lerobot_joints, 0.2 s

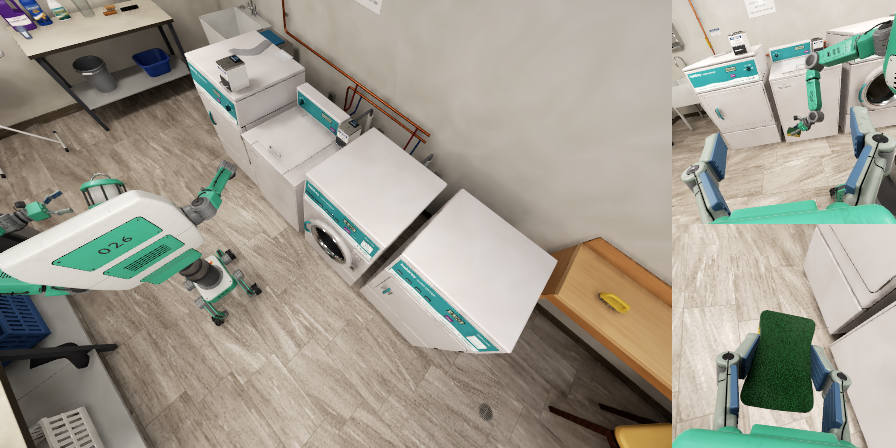R joints 73 47 46 107 -3 69 134, 478 -383 645, 72 -25 -64, -33 -94 0, 53. L joints 154 44 14 115 45 -57 59, 441 186 1180, 3 -99 -15, -100 -3 2, 116. Torso joints 292. Base. Camera -828 -323 2276, 25 -37 -90, -67 -73 11
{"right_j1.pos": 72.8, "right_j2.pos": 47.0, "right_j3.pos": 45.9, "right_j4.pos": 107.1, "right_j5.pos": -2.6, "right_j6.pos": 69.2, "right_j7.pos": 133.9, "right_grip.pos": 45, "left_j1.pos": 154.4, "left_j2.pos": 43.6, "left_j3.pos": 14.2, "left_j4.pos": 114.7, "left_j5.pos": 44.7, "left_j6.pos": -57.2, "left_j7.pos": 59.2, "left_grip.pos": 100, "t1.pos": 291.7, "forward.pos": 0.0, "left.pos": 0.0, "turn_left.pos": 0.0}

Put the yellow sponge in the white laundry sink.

{"right_j1.pos": 72.7, "right_j2.pos": 47.1, "right_j3.pos": 45.9, "right_j4.pos": 107.2, "right_j5.pos": -2.7, "right_j6.pos": 69.2, "right_j7.pos": 133.9, "right_grip.pos": 45, "left_j1.pos": 154.5, "left_j2.pos": 43.7, "left_j3.pos": 14.2, "left_j4.pos": 114.8, "left_j5.pos": 44.7, "left_j6.pos": -57.1, "left_j7.pos": 59.2, "left_grip.pos": 100, "t1.pos": 291.7, "forward.pos": 43.0, "left.pos": -0.9, "turn_left.pos": -0.1}
